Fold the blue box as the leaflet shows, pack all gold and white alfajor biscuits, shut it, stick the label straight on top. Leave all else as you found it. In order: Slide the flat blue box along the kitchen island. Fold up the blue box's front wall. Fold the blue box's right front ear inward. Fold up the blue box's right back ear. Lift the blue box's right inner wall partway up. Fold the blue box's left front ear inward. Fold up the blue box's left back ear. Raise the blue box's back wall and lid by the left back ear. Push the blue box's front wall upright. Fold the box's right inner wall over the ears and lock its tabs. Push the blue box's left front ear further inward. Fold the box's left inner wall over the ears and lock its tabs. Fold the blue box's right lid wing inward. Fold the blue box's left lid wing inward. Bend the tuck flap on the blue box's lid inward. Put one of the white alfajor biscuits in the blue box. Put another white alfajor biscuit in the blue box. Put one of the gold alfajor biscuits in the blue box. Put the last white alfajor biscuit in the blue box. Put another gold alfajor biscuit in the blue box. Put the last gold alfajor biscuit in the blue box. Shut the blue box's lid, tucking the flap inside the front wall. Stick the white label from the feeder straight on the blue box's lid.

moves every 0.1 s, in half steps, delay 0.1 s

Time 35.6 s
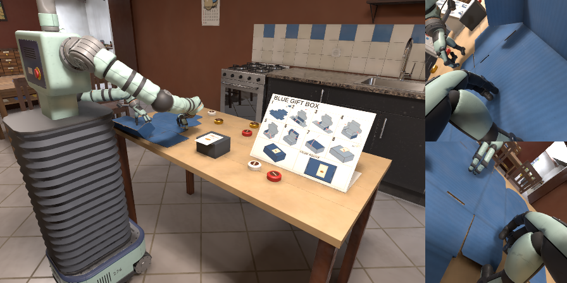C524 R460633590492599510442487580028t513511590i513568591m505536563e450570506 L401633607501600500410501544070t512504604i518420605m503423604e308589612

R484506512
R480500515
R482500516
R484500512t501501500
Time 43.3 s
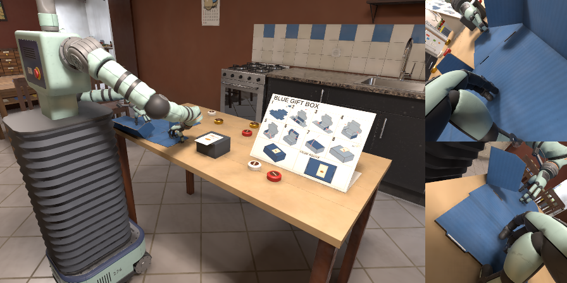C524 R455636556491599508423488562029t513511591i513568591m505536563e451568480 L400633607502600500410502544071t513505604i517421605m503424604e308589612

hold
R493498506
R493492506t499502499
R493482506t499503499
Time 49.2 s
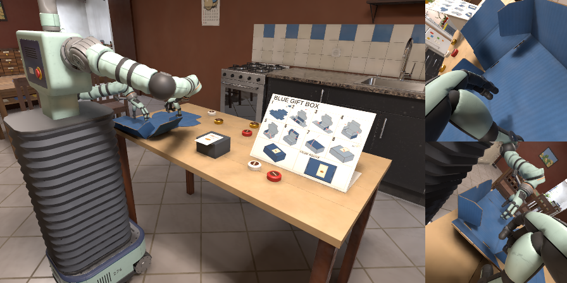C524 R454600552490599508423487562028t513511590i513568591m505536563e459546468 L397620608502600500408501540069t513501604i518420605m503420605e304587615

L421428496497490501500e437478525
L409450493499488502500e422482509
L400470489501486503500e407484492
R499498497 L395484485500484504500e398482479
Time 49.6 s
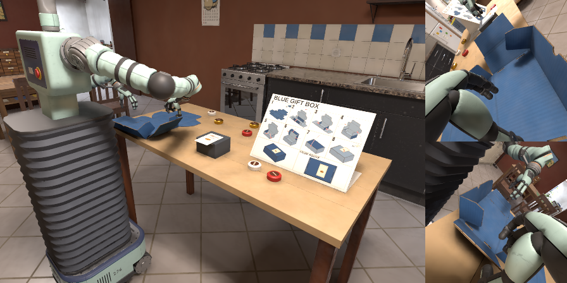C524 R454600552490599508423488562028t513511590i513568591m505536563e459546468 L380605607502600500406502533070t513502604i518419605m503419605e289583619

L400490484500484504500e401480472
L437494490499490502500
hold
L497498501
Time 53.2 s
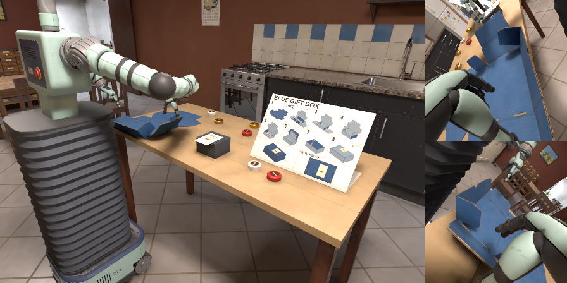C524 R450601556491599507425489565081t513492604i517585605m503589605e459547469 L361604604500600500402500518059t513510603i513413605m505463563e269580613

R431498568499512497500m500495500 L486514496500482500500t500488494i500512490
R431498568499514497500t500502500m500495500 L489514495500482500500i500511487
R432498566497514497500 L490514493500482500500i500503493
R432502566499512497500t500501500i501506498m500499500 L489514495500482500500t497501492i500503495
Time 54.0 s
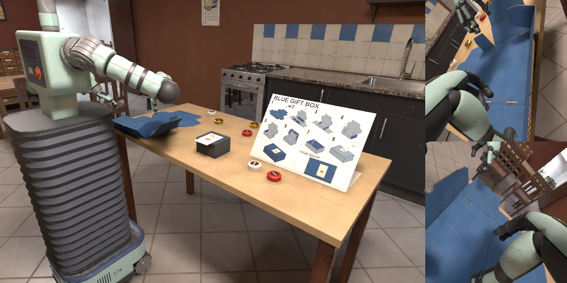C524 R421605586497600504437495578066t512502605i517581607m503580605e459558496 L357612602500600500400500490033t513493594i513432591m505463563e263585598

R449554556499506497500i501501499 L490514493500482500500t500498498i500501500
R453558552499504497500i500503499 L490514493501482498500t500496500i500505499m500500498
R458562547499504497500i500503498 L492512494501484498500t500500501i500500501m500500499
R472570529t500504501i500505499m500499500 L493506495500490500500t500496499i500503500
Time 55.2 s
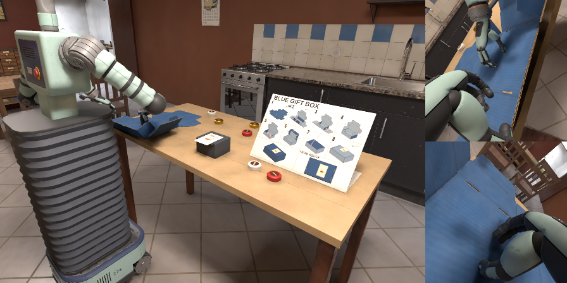C524 R406633602499600502441498581043t513520603i518576605m503575605e443575515 L354616601500600500403500474029t513489591i513432592m505463562e260587587

Rt500464497
Rt500465494 L506496496
Rt500471492 L509498495
Rt500484494 L506498496
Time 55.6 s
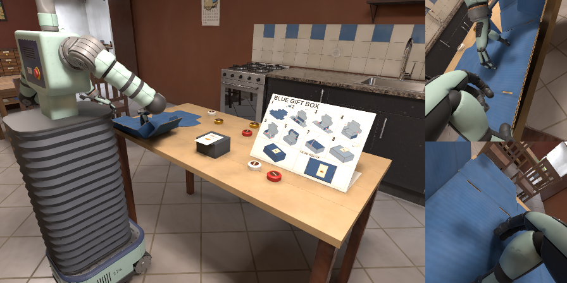C524 R406633602499600502441498581081t513487602i518581605m503582604e443575515 L354616600500600500403500474029t513489591i513432592m505463562e261587587

Rt500511504i499495501m500496501
Rt500530507i499488501m500492501
Rt501544506i499479501m500487501 L500498500
Rt502554497i499469498m500482500 L501500498
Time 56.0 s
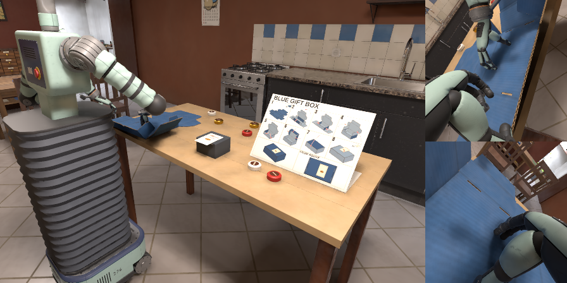C524 R406633601498600503441496581077t513490603i518579606m503581604e442576514 L355616600500600500403500474029t513489591i513432592m505463562e261588587

L500516496e498502484
Rt502536495i500489499m500496500 L499538493
Rt501494498i501520501m500508501 L499550497
Rt501479498i501528501m500514501 L499548502500500500500
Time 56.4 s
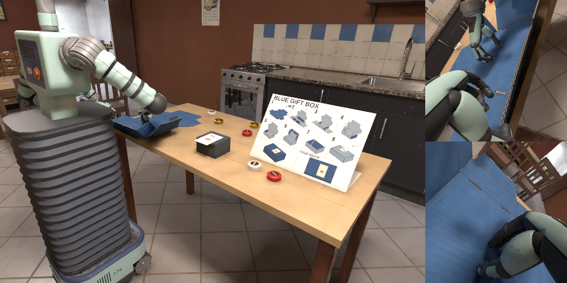C524 R407632600500600501441499581028t512519605i517554605m503566605e443575515 L355622598500600500403500474029t513489591i513432592m505463562e261588584

Rt501472498m500512501 L498526504
Rt501473497i500513499m500507500
Rt502474496i500504499 L503498499
Rt502479496i500501500
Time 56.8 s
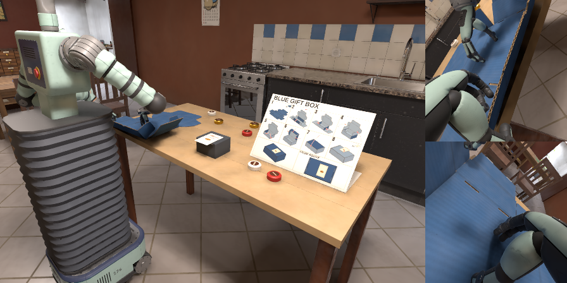C524 R406633602500600501441499581070t512498604i518581605m503580605e443575516 L354627599500600500403500474029t513489591i513432592m505463562e260588582

Rt501496499m500500501
Rt499507502
Rt499511502
R499498502500500500500t499512502m500496501
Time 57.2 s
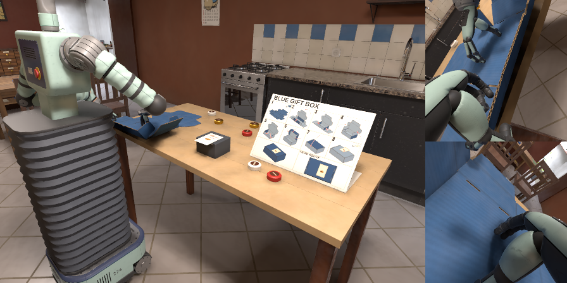C524 R407633601498600503441496581081t513488602i518582605m503584604e443576514 L354627599500600500403500474029t513489591i513432592m505463562e260588582

Rt499513502i500499500
Rt499511502
Rt499510501
Rt499510502
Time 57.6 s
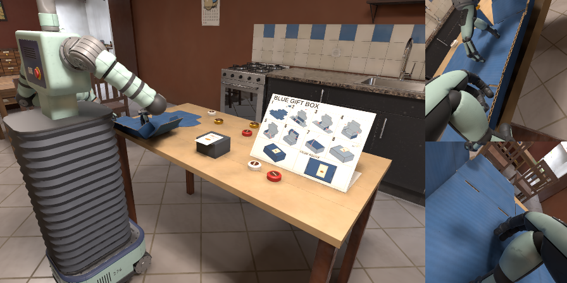C524 R407633601499600503441497581073t513494603i518580605m503580605e443576514 L355627599500600500403500474029t513489591i513432592m505463562e260588582

Rt499511501m500501500
Rt499510501 L500500500500512500500
L501500503500528500500
L501500503500536500500
Rt499509501 L504498502498536499500
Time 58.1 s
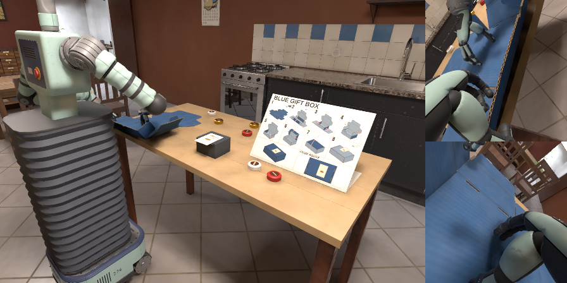C524 R407633601499600503441497581070t513498604i518580605m503581605e443575515 L355627599500600501401500484029t513489591i513432592m505463562e259586588

L506496501498536499500
L507494499500536500500
L506494501499536502500
Rt500509502 L506496501497536501500
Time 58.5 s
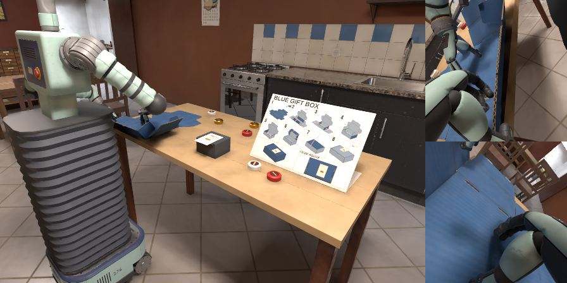C524 R406633602499600503441497581070t513498604i518580605m503581605e443575515 L356627599500600501401500512029t513489591i513432592m505463562e260581602

L506494501498536499500
L505492502500536500500e522482545
L509490504500536500500
L510488507500536500500
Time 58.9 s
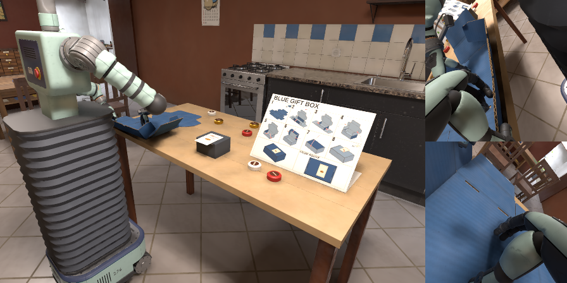C524 R406633602499600503441497581070t513498605i518580605m503581605e443575515 L357626600500600500408500539029t513489591i513432592m505463562e265576614

L510486507500536500500
L510486507497536501500
Rt499509500 L516484507497534501500
L523482508500528500500t500499499
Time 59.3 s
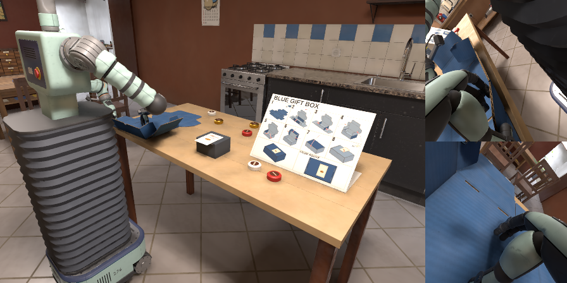C524 R407633602499600502441497581070t513498605i518580605m503581605e443575515 L359624601500600500422500563029t513489591i513432591m505463562e271572624

Rt499508500 L535480505500520500500
L550480500500510500500t499499499
L559482491500500500500
L560488483500492500500
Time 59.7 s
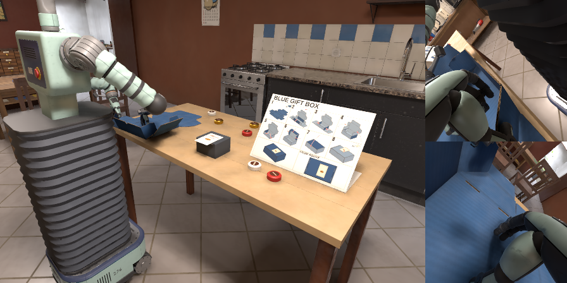C524 R407633602499600502441497581069t512499604i518580605m503581605e443575515 L367621603500600500433500574028t514489590i513432591m505463562e282571630

Rt500507501 L554494471500490500500e549526489
L547500462500490500500e544530480
L534506452501486498500
Rt500506501 L522510446501480498500
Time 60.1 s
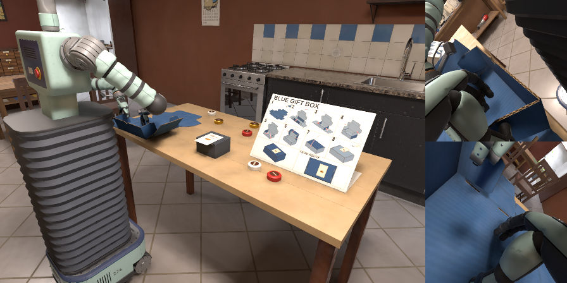C524 R407633602499600503441497581069t512499605i518580605m503581605e443575515 L380620597500600499429500570028t513488590i513432591m505463562e294576628

L508514447500474500500
L500516454500470500500t500501500
L497510472501478498500
hold
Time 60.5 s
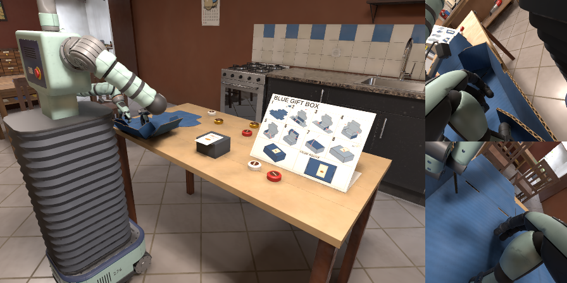C524 R407633602499600503441497581069t513499605i518580605m503581605e443575515 L383623586499600499417500555028t512488590i513432592m505463562e295584620

Rt500505500 L500492511500512500500
L501482529500528500500
Rt501504500 L489480550500530500500
L474478565500526500500e483456543
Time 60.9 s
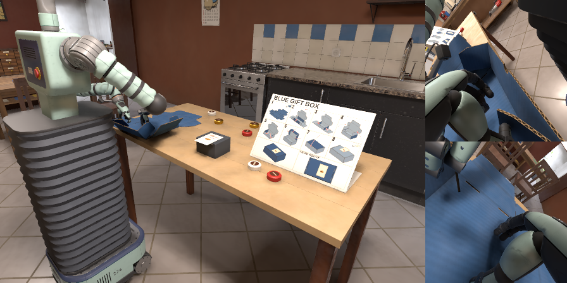C524 R407633602499600503441497581069t512499604i518580605m503581605e443575515 L382622588500600500421500561029t512489590i513432592m505463562e295581623

Rt500504501 L463466558500518500500
L461452544500512500500
L474450543498504499500
L492456553496494498500
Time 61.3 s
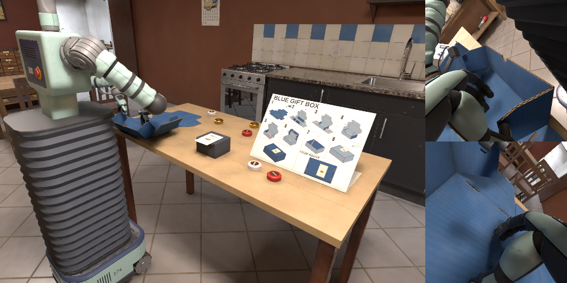C524 R406633602499600503441497581070t513498604i518580605m503581605e443575515 L375615601501600500431500572029t512489590i513432592m505463562e289571632

L511482570496486498500
L522510588495482496500
Rt501504501 L526526595496478494500
L529534594496476494500e515520491
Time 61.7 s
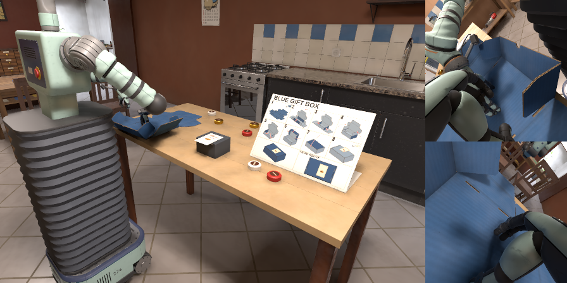C524 R406633602499600503441497581069t512499605i518580605m503581605e443575515 L376611616503600497425504566029t512489590i513432592m505463562e287566635

L529542589496478494500e523524488
Rt501504500 L528548586498478495500e529522489
L528550586500476496500e538522488
L525550581500478496500
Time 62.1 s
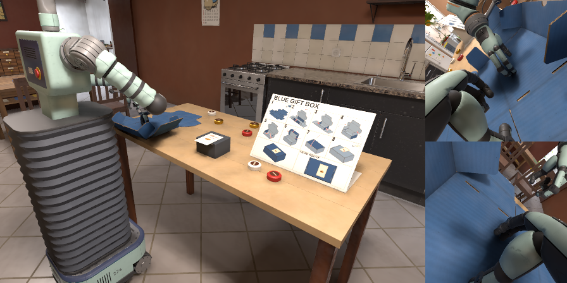C524 R406633602499600503441497581070t513499605i518580605m503581605e443575515 L383620637508599494415510552029t512489590i513432592m505463562e292570633

Rt501503500 L516532553502486496500
L505512518
hold
L499498497502498501500
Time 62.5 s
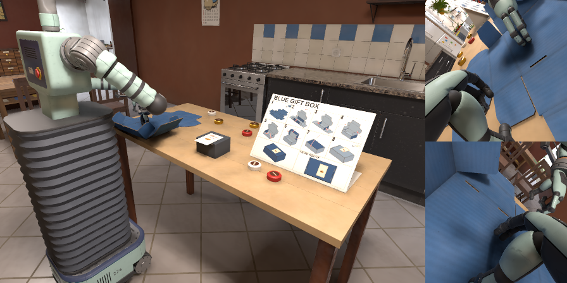C524 R407633602499600503441497581070t513498604i518580605m503581605e443575515 L386628649511599494410513542029t512489590i513432591m505463562e298573632

Rt500503501
hold
hold
hold
hold
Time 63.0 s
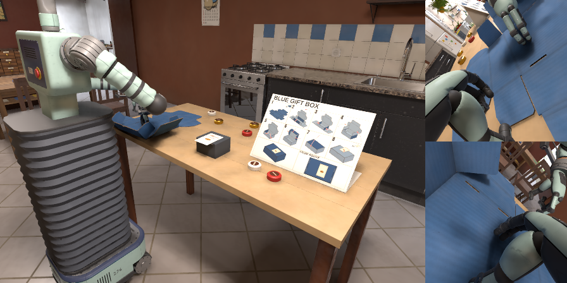C524 R406633602499600503441497581070t512498605i518580605m503581605e443575515 L386628649511599495410512542029t512489590i513432592m505463562e298573632

L498496499
hold
hold
L502530496
L505558493500502500500
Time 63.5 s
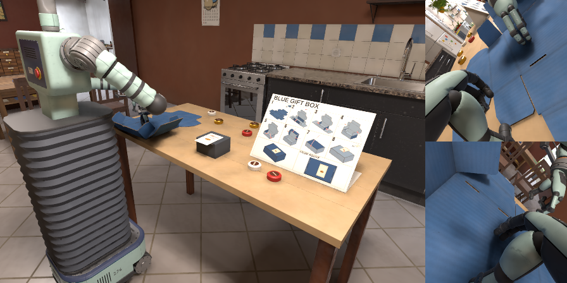C524 R406633602499600503441497581070t512498605i518580605m503581605e443575515 L386629649511599495410512542029t512489590i513432591m505463562e298573632

L512542488
Rt501503500 L515512485
L514500484
L513500486t501500500
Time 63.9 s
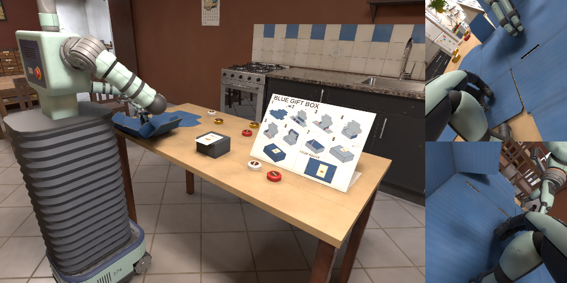C524 R406633602499600503441497581070t512498604i518580605m503581605e443575515 L388636647511599494410512542029t512489590i513432592m505463562e302576629

hold
hold
L502498495
L502494495t502499500
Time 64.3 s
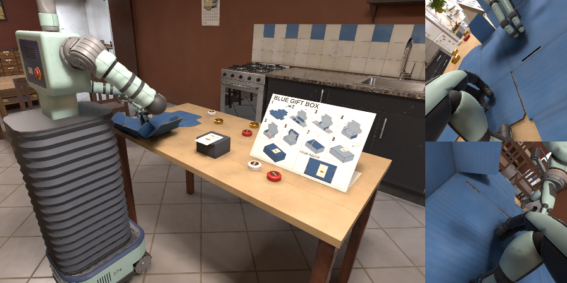C524 R406633602499600503441497581071t512497604i518580605m503581605e443575515 L389636646511599495410512542029t512490591i513432592m505463562e303576629

Rt502504501 L502488496
L502482496
L502478495
Rt501504501 L505476493
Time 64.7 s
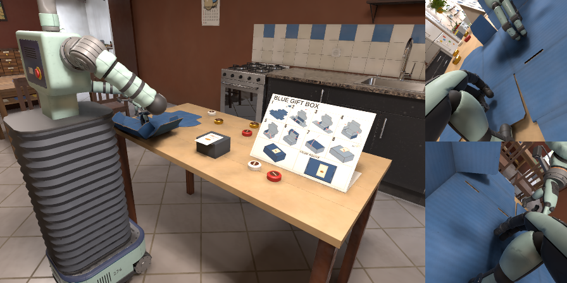C524 R406633602499600503441497581071t513497604i518580605m503581605e443575515 L390634646511599495410512542029t513490591i513432591m505463562e303576629

L506472492
L507472490
Rt501505501 L508474491
L510474491
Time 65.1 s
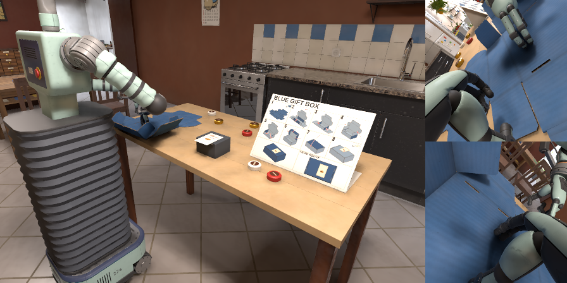C524 R406633602499600503441497581071t513497605i518580605m503581605e443575515 L391629645511599495410512542029t514489591i513432592m505463562e302574631

L511476490t499500500
Rt500504501 L505480493
L484492511
L467506525
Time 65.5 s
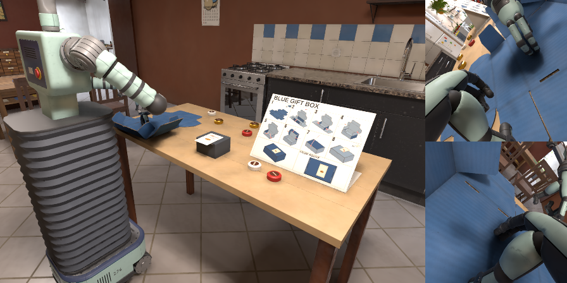C524 R407633602499600503441497581070t513498605i518580605m503581605e443575515 L392625644511599495410512542028t513489591i513432592m505463562e302573632

L477508518
L491502505
hold
Rt500505500
